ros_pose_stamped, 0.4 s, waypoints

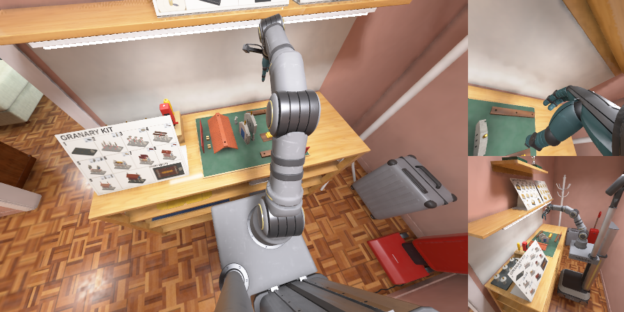R 598 -160 337, 1 1 -100, 78 -63 0, 59, tips 13 3 105, 18 75 105, 3 75 105. Base. Head -15 58. Camera 6 140 715, 51 -14 -85, -26 -97 0
pose: {position: {x: 0.5980, y: -0.1604, z: 0.3370}, orientation: {x: -0.903, y: -0.431, z: -0.006, w: 0.003}}
gripper: {position: 0.0591}
thumb: {thumb_x: 0.0129, thumb_y: 0.0032, thumb_z: 0.1048}
index: {index_x: 0.0180, index_y: 0.0747, index_z: 0.1053}
middle: {middle_x: 0.0032, middle_y: 0.0751, middle_z: 0.1050}
base: {forward: 0.0000, left: 0.0000, turn_left: 0.000}
head: {pan: -0.261, tilt: 1.011}

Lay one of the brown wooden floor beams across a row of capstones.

pose: {position: {x: 0.5978, y: -0.1604, z: 0.3371}, orientation: {x: -0.902, y: -0.432, z: -0.005, w: 0.004}}
gripper: {position: 0.0597}
thumb: {thumb_x: 0.0130, thumb_y: 0.0034, thumb_z: 0.1048}
index: {index_x: 0.0180, index_y: 0.0749, index_z: 0.1053}
middle: {middle_x: 0.0032, middle_y: 0.0753, middle_z: 0.1051}
base: {forward: -0.0006, left: -0.0845, turn_left: 0.000}
head: {pan: -0.259, tilt: 1.005}
